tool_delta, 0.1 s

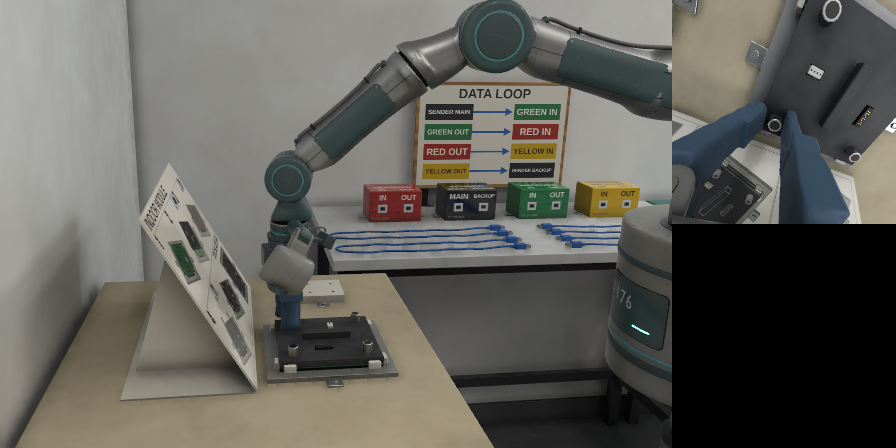R -71 461 1055, 0 100 -1, 29 -1 -96, 24. Base. Camera 498, 0 27 96, 100 -2 0

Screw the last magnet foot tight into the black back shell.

R505498500501500444500 B500500500
